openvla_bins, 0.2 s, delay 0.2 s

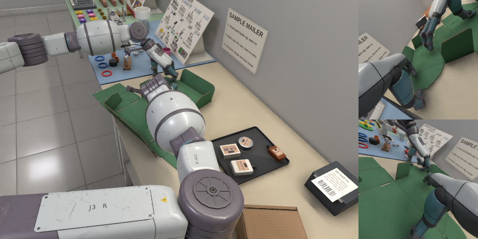R -75 -37 1046, -11 64 76, 36 -69 63, 119, tips 21 -44 130, 30 160 130, 6 160 132. L -63 -192 1216, 14 70 70, -87 -25 43, 27, tips 24 -25 134, 25 -90 135, 9 -54 93. Base. Camera 690, 6 -73 -68

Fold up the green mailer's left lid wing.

127 129 129 127 127 129 255 128 128 128 128 128 128 128 128 128 131 128 125 128 128 128 56 128 127 128 128 128 128 128 128 128 128 128 128
